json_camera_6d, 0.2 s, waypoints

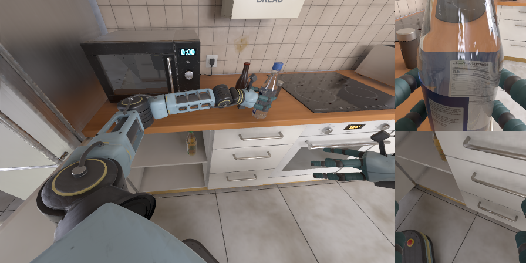R 404 97 419, -54 8 84, 81 -23 55, 112, tips 19 -66 131, 19 66 131, -19 66 131, -19 -66 131. L 296 -146 577, 92 -7 38, 33 65 -69, 57, tips 19 36 130, 19 -37 131, -19 -37 131, -19 36 131. Head 40 43. Camera 1241, 0 -73 -69
{"right": {"position": [0.404, 0.097, 0.419], "rotation": [-0.235, -0.970, -0.060, 0.805, -0.229, 0.546], "gripper": 0.112, "thumb": [0.019, -0.066, 0.131], "index": [0.019, 0.066, 0.131], "middle": [-0.019, 0.066, 0.131], "ring": [-0.019, -0.066, 0.131]}, "left": {"position": [0.296, -0.146, 0.577], "rotation": [0.199, -0.759, -0.620, 0.327, 0.648, -0.688], "gripper": 0.057, "thumb": [0.019, 0.036, 0.130], "index": [0.019, -0.037, 0.131], "middle": [-0.019, -0.037, 0.131], "ring": [-0.019, 0.036, 0.131]}, "head": [0.704, 0.750]}

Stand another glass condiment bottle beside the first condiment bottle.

{"right": {"position": [0.403, 0.097, 0.417], "rotation": [-0.236, -0.970, -0.063, 0.806, -0.231, 0.545], "gripper": 0.112, "thumb": [0.019, -0.066, 0.131], "index": [0.019, 0.066, 0.131], "middle": [-0.019, 0.066, 0.131], "ring": [-0.019, -0.066, 0.131]}, "left": {"position": [0.279, -0.131, 0.532], "rotation": [0.196, -0.751, -0.631, 0.260, 0.660, -0.705], "gripper": 0.042, "thumb": [0.019, 0.013, 0.125], "index": [0.019, -0.001, 0.120], "middle": [-0.019, -0.001, 0.120], "ring": [-0.019, 0.002, 0.120]}, "head": [0.704, 0.751]}
